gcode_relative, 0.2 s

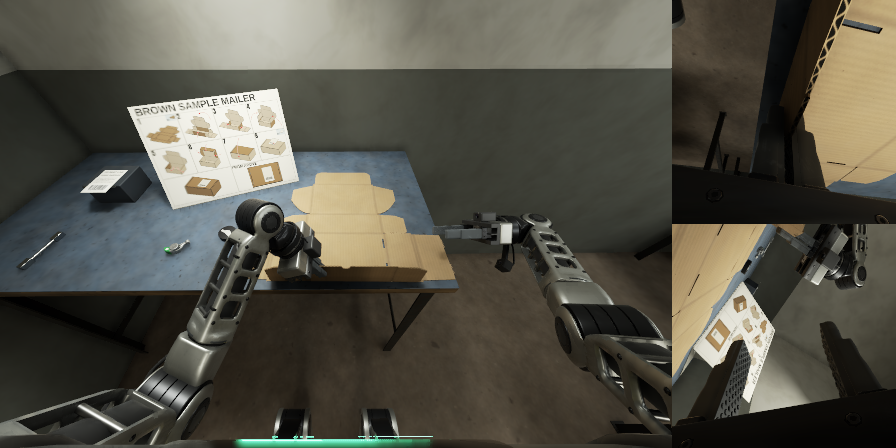R 456 -258 106, -3 100 -2, -73 -1 68, 56. L 380 35 58, 4 -44 -90, 100 -1 5, 3. Base. Head 0 49. Camera 118 0 519, 66 0 -75, 0 -100 0

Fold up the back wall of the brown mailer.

T2 G91 G1 X-11.4 Y0.0 Z-0.1 A-0.1 B-0.2 C0.1 S0.0
